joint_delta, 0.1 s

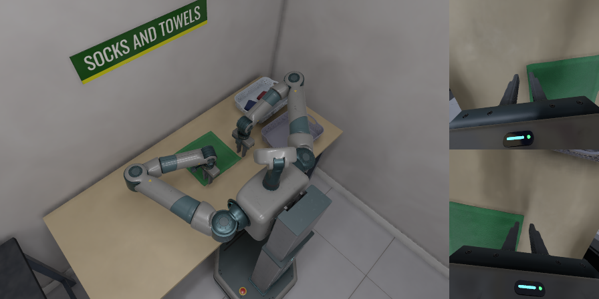R joints 110 45 -116 140 -90 72 0, 409 -201 87, 1 1 -100, -100 -4 -2, 28. L joints 94 24 -95 135 -93 86 24, 401 58 86, 6 1 -100, 100 4 6, 28. Torso joints 636. Base. Camera -237 527 1487, 42 -39 -82, -66 -75 1

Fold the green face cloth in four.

R470482490490441493549506 L477511484461474488432506 B500500500
